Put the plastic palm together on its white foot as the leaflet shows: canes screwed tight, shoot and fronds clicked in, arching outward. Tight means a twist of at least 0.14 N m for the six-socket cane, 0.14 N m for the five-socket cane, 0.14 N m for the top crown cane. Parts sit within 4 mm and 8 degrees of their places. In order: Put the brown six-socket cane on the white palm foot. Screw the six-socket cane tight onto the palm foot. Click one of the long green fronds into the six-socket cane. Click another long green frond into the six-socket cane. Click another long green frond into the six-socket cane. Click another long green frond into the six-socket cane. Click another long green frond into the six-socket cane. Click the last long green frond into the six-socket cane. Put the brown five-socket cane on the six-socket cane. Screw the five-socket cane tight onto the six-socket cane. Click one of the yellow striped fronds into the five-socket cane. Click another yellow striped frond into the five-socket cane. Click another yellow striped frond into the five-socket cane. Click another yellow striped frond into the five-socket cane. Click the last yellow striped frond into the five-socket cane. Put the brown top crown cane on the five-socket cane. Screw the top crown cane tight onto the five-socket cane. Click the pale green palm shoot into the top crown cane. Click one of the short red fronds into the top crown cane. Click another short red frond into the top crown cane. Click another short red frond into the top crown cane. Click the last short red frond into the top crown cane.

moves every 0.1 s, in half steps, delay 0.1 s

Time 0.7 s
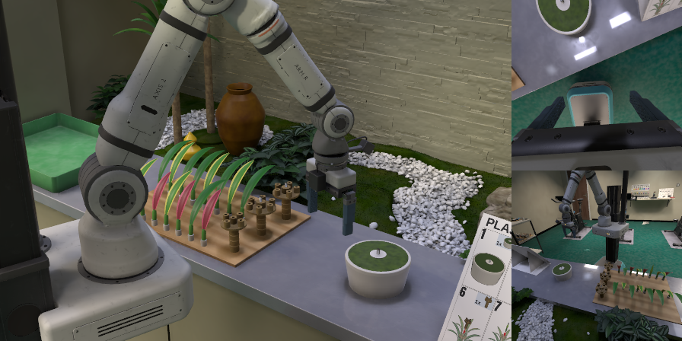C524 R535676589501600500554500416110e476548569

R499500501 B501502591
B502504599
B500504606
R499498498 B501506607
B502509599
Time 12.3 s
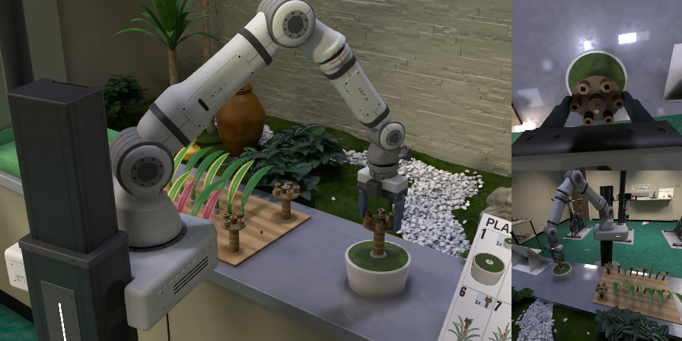C524 R570702632501600500566500425083e513574610

R500508500501618502500
R500508500500618500500
R500508500500618500500
R500508500500618500500
R500508500500618500500
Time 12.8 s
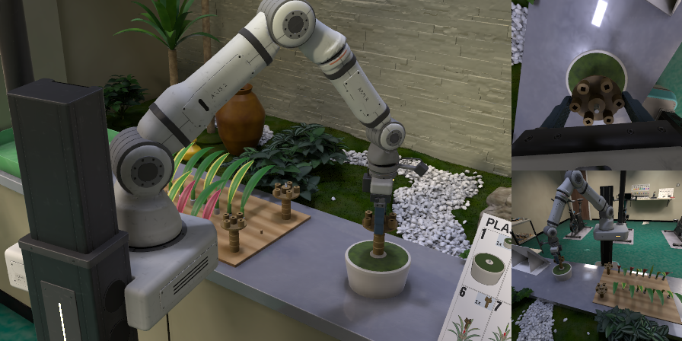C524 R570702632500600500467500406083e513574610

R500508500500618500500
R498508499498618501500
R498508499498618501500
R498508499498618501500
R498508501498618501500
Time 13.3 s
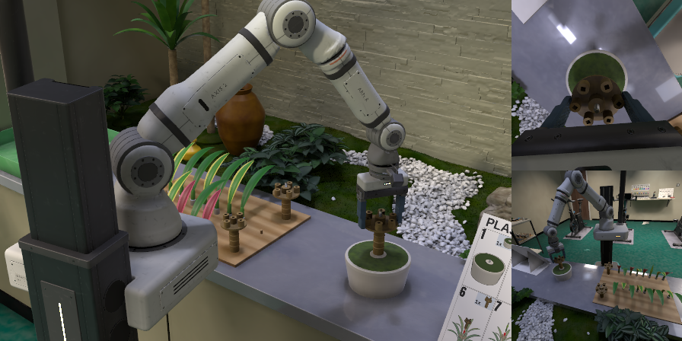C524 R570702632500600500401500483083e513574609

R498508501498618501500
R498508501498614501500
R498508501498600501500
R498508501498580501510
R498508501498548501509
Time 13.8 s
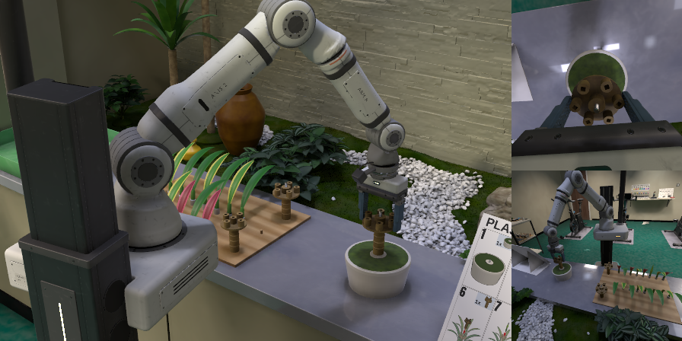C524 R570702632500600500431500572083e513574609

hold
hold
R499498498500496500500
R502498499500470500500
R502496499500438500500
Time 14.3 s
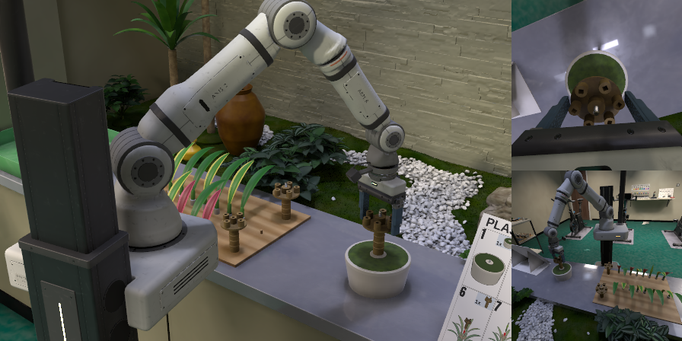C524 R570703632500600500439500579092e513574610

R500496500501410502500
R500496500502392501500
R500496500502384499500
R500498500500382500500
R500498500500380500500
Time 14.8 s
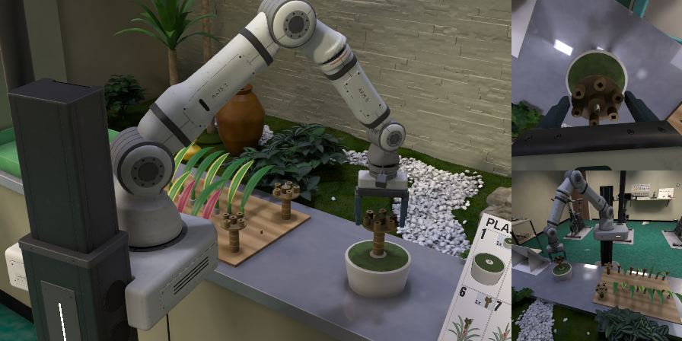C524 R570702632500600500400500502092e513574609

R500500500501380502500
R499500498501382502500
R500500500502382499500
R500500500502382499500
R500500500500382500500
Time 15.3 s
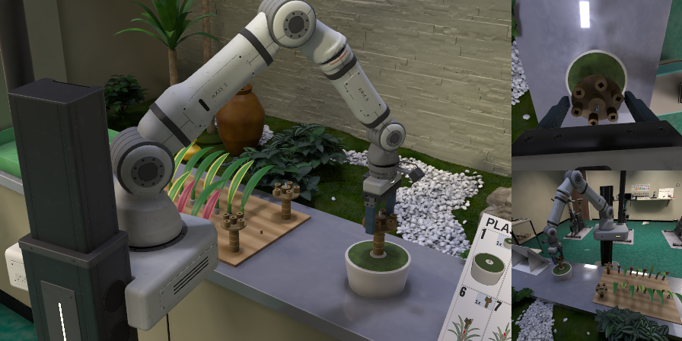C524 R570702632500600500451500413092e513574610

R500500500500382500500
R500500500501382502500
R499500498501382502500
R500500500500382500500
R500500500502382499500
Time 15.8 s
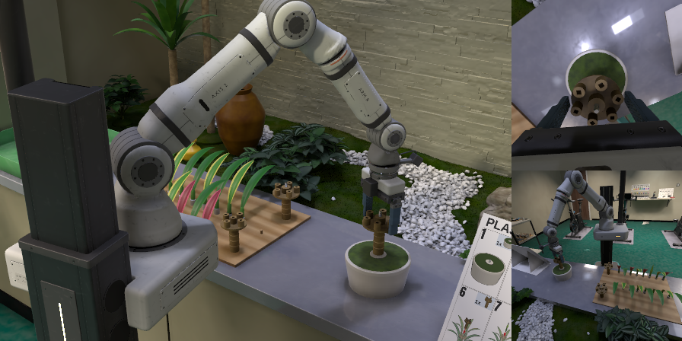C524 R570702632500600500554500416092e513574610

R498498501502382499500
R500500500500382500500
R500500500500382500500
R500500500500392500500
R499498498500410500500
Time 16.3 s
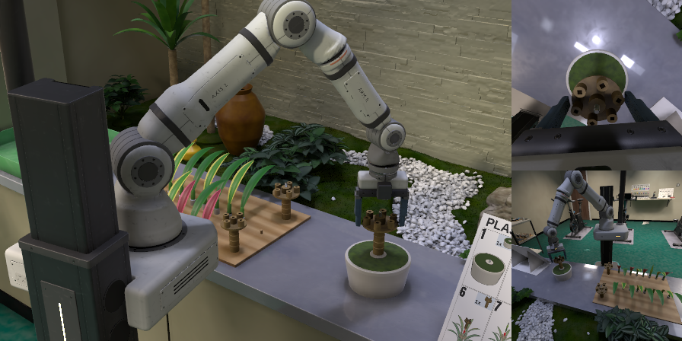C524 R570702632500600500600500507092e513574610

R500500500500446500500
R500500500
hold
hold
hold
R500500500500500500460
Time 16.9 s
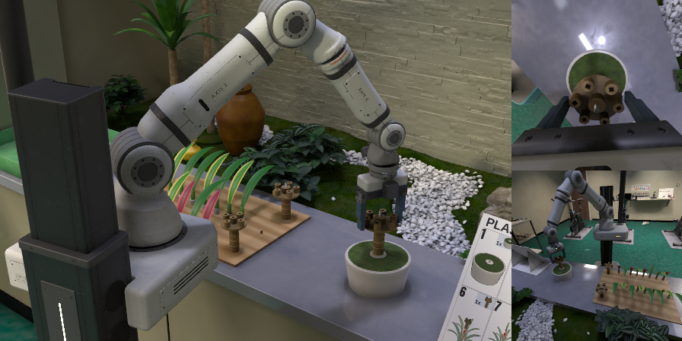C524 R570702632500600500592500538092e513574610

R500500500500500500460
R500500500500500500460
R500500500500500500460
R498500501500500500490
R500500500500500500490
R500500500500506500490
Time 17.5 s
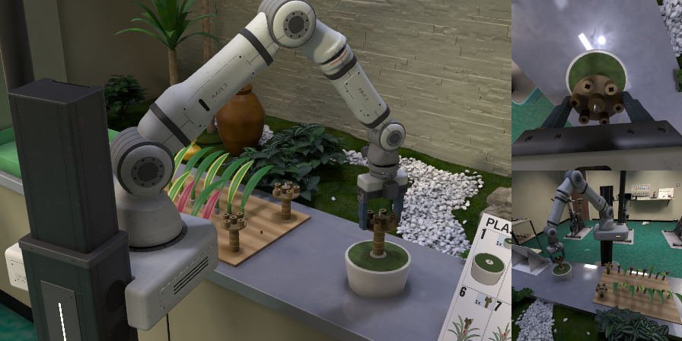C524 R570702632500600500592500538083e513574610

R500500500500536500500
R500500500500572500500
R500500500500598500500
R500500500500610500500
R500500500500616500500
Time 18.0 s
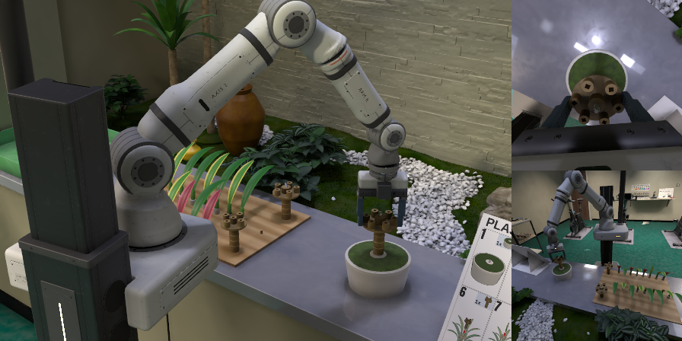C524 R570702632500600500599500484083e513574610

R500500500498614501500
R500500500498586501500
R500500500500556500500
R500500500499542498500
R500500500499540498500
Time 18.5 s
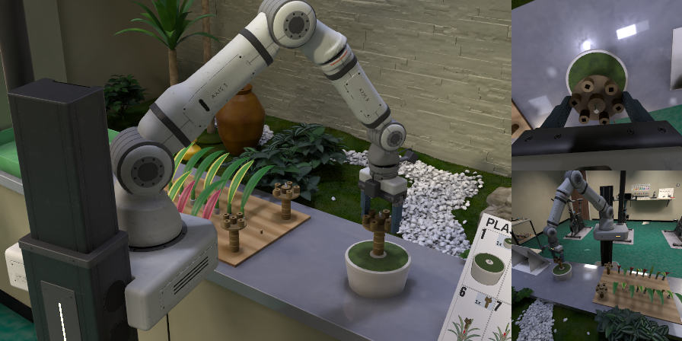C524 R570702632500600500559501419083e513574609

R500500500500540500500
R500500500498544501500
R500500500498570501500
R500500500498600499500
R500500500498614499500
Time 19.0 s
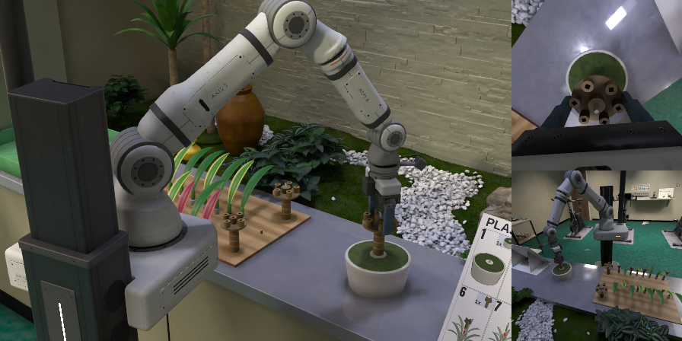C524 R570702632500600501511501401083e513574609

R500500500498618501500
R500500500496618501500
R500500500496618501500
R500500500496618501500
R500500500497618503500
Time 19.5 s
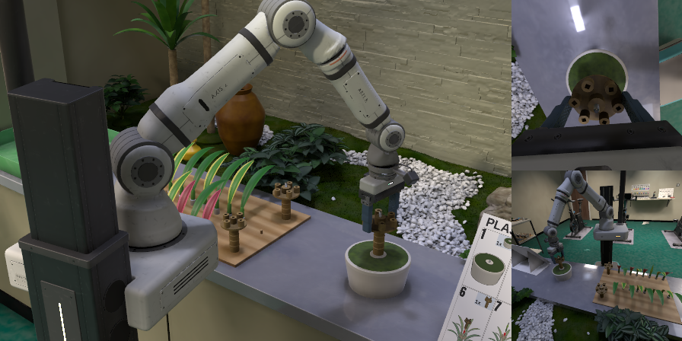C524 R570702632501600501418501443083e513574609

R500500500499618502500
R500500500499618502500
R500500500499618502500
R500500500499616502500
R500500500501602502500
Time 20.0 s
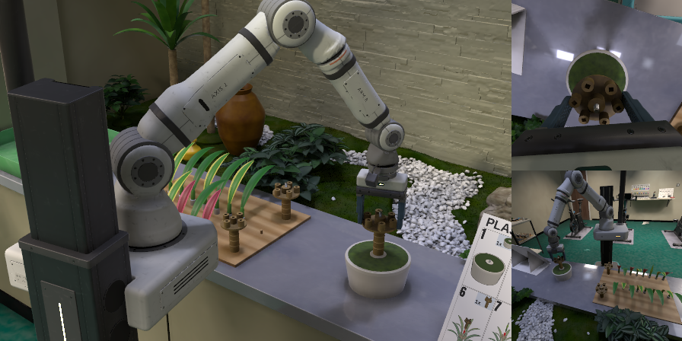C524 R570703632501600500410501545083e513574610

R500500500501582502510
R500500500501548502509
hold
hold
R500500500502494499500
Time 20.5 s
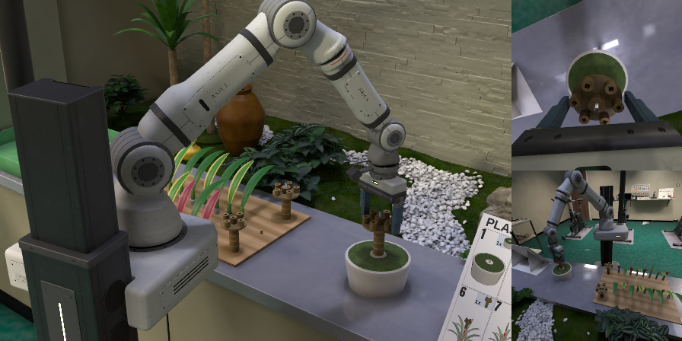C524 R570703632500600500442500582092e513574610

R498500501502468499500
R498498499500438500500
R500498500500410500500
R500498500501390502500
R500500500501382502500
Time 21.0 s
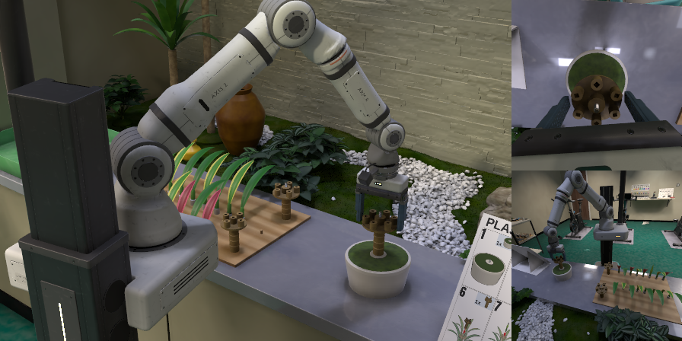C524 R570702632500600500410500543092e513574610

R500500500500380500500
R500500500502380499500
R500498500502380501500
R500500500501382502500
R500500500500382500500
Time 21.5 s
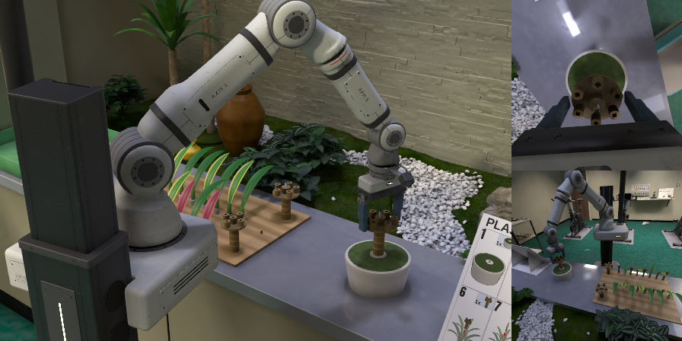C524 R570702632500600500420500440092e513574610

R500500500500380500500
R499498498502380499500
R500500500501382502500
R500500500500382500500
R500500500500380500500
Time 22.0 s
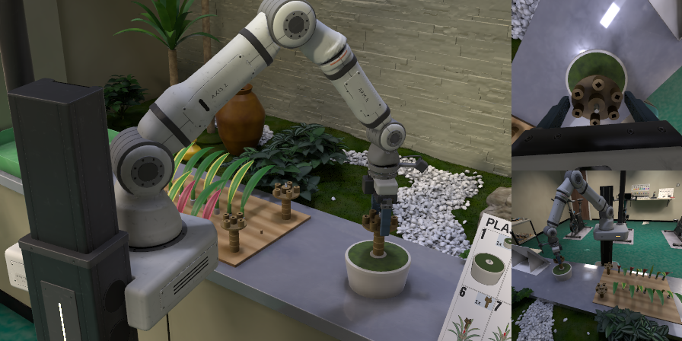C524 R570702632500600500516500401092e513574610

R500498500500380500500
R500500500501380502500
R500500500501382502500
R499500498502382499500
R500498500502382499500
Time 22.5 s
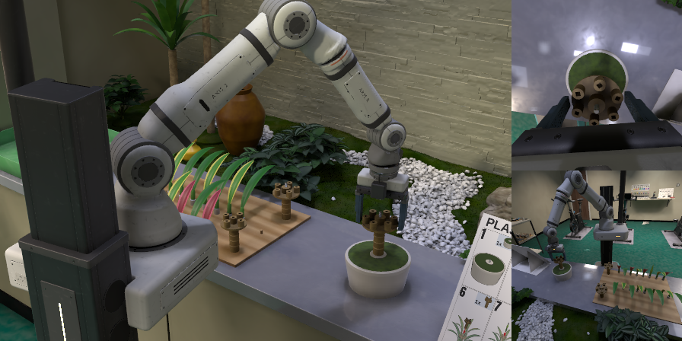C524 R570702632500600500595500468092e513574610

R500500500500392500500
R500500500500410500500
R500500500500446500500
R500498500500480500500
hold
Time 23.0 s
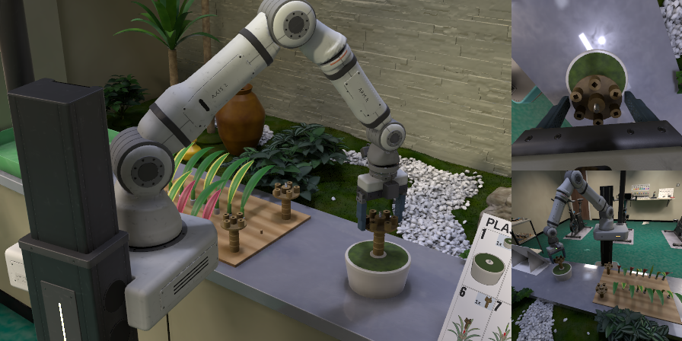C524 R570702632500600500591500541092e513574610

hold
R500500500500500500460
R500500500500500500460
R500500500500500500460
R500500500500500500490
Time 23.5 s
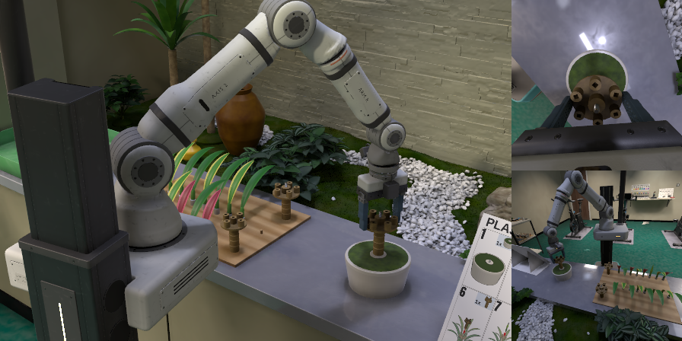C524 R570702632500600500591500542083e513574610

R500500500500506500490
R500500500500536500490
R500500500500572500500
R500500500500598500500
R500500500499612498500
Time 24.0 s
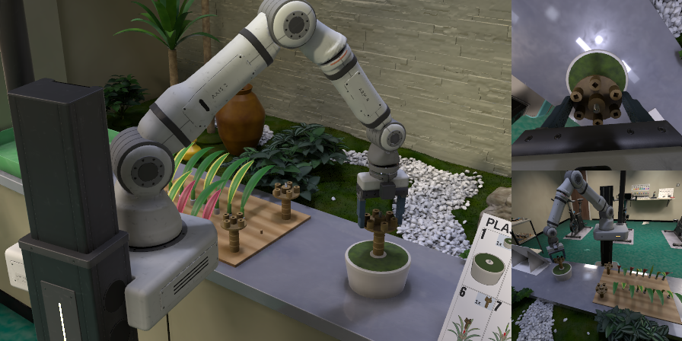C524 R570702632500600500600500508082e513574610

R500500500499618498500
R499500498498620499500
R500500500498620499500
R500500500498618499500
R500500500498618499500
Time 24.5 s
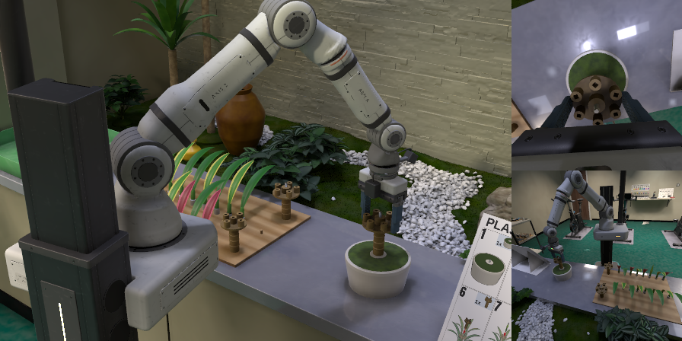C524 R570702632500600501554501416082e513574609

R500500500498620501500
R500500500496620501500
R498500501496618501500
R498500501496618501500
R498500501496620501500
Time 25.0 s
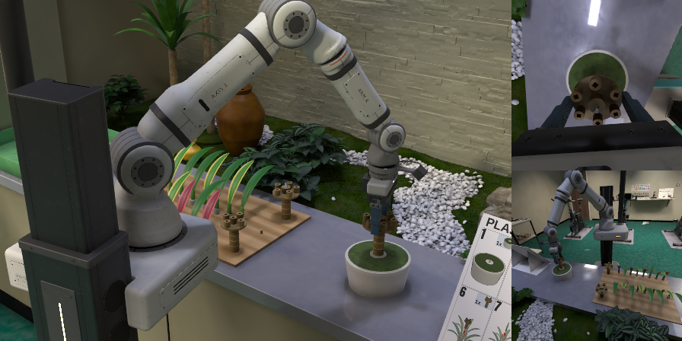C524 R570703632500600501451501413082e513574609

R498500501497620503500
R498500501499618502500
R498500501499618502500
R498500501499620502500
R500500500499620502500
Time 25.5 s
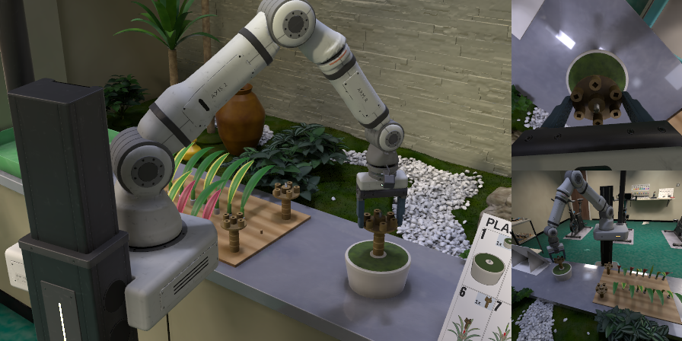C524 R570703632501600500400501503082e513574610

R500500500501616502500
R500500500501602502500
R500500500501582502510
R500500500501548502500
hold
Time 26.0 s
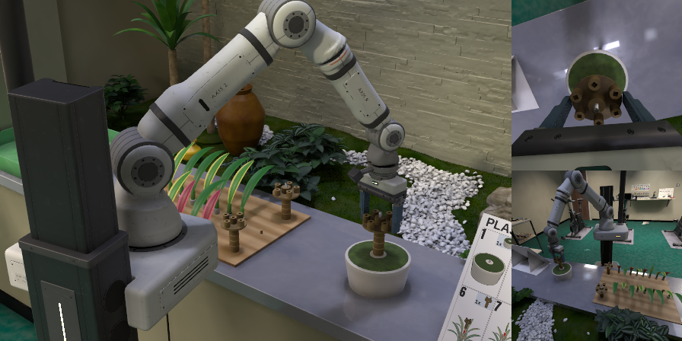C524 R570703632500600499440501580090e513574610

hold
R500500500502494499500
R500500500502468499500
R500500500500438500500
R500498500500408500500
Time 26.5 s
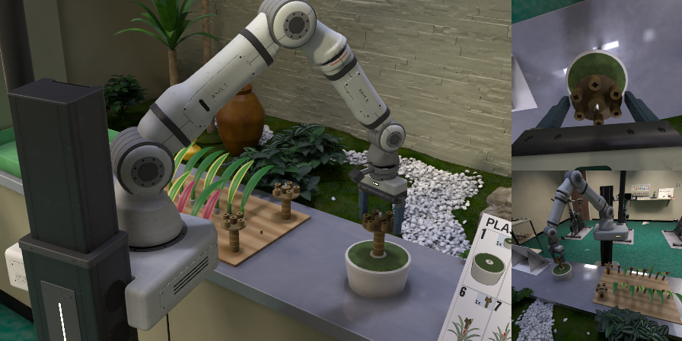C524 R570703632500600500430500572092e513574610

R498500501501390502500
R500500500501382502500
R500500500502380499500
R500498500502378499500
R499498498500380500500
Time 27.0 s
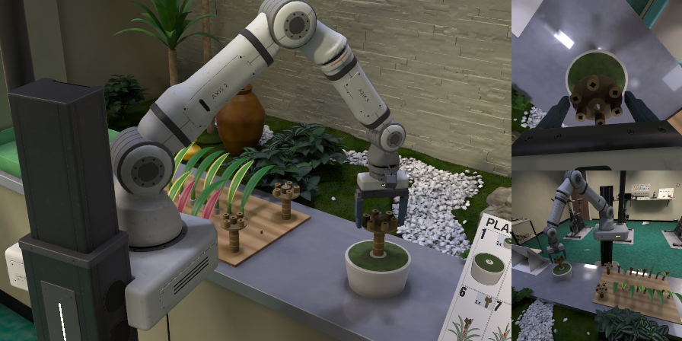C524 R570703632500600500402500478092e513574610

R500500500500380500500
R500500500501380502500
R500500500501380502500
R500500500500380500500
R500500500502380499500
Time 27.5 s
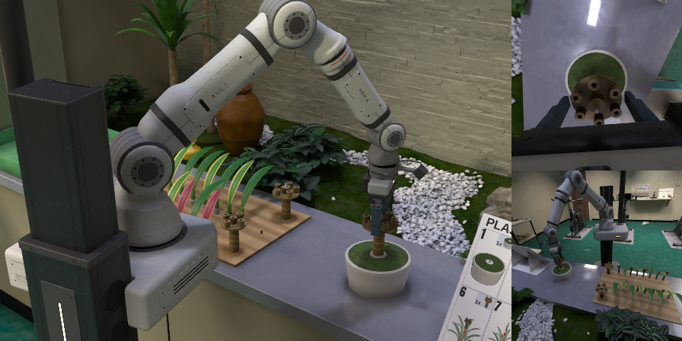C524 R570703632500600500474500403092e513574610

R500498500502380499500
R500500500500380500500
R500500500500380500500
R500500500501380502500
R499498498501380502500
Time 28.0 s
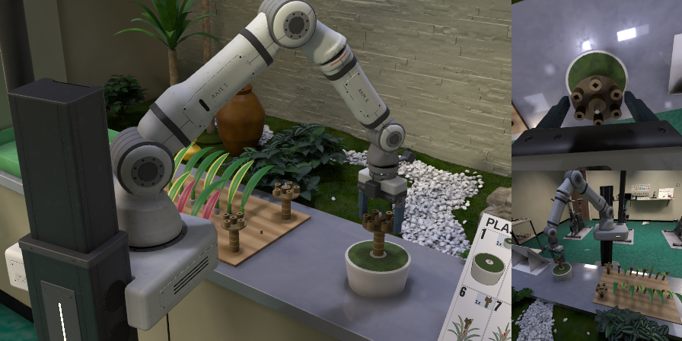C524 R570703632500600500574500433092e513574610

R499500498500378500500
R500500500502380499500
R500500500502392499500
R500500500500410500500
R500500500500446500500
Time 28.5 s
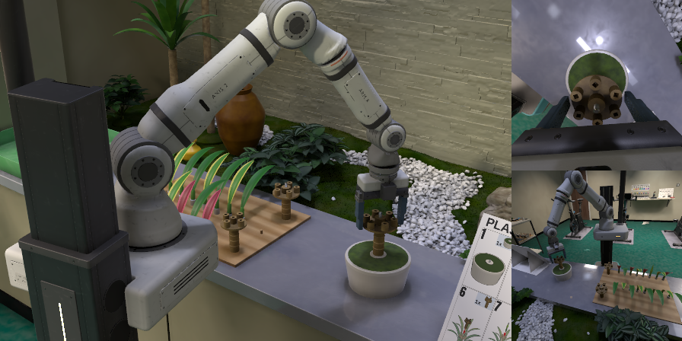C524 R570703632500600500595500530092e513574610

R500500500500480500500
hold
R498498501
R498498501500500500500
hold
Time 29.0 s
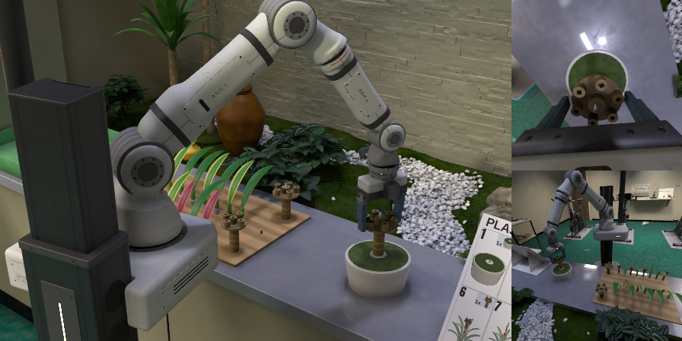C524 R570703632500600500589500545092e513574610

R500500500500500500460
R500500500500500500460
R500500500500500500460
R500500500500500500460
R500500500500500500490
R500500500500500500490
